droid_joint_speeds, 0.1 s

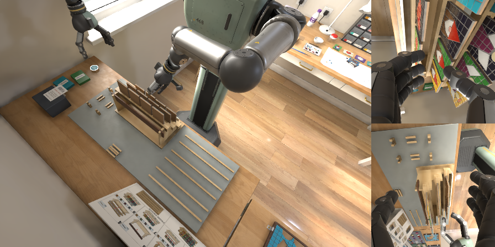R joints 136 77 -128 115 -84 23 -51, 425 -387 1173, 0 24 -97, -100 2 1, 110, tips 0 -65 145, 23 62 147, 0 62 147, -23 62 147. L joints 99 5 -107 126 -62 -27 29, 376 -106 1071, 30 -34 -89, 95 9 28, 28, tips 0 25 145, 23 -21 147, 0 -21 147, -23 -21 147. Torso joints 884. Base. Camera 776 296 1742, -45 -23 -86, -60 79 11

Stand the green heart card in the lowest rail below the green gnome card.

[0.00, 0.02, 0.00, -0.01, -0.01, 0.00, -0.02, 0.13, 0.000, 0.000, 0.000, 0.000, 0.000, 0.000, 0.000, 0.000, 0.000, 0.000, 0.000, 0.000, 0.22, 0.79, 0.18, 0.29, 0.00, 0.64, -0.44, 0.60, 0.000, 0.035, 0.002, 0.000, -0.037, 0.002, 0.000, -0.034, 0.002, 0.000, -0.032, 0.002, 0.000, 0.000, 0.000, 0.00]
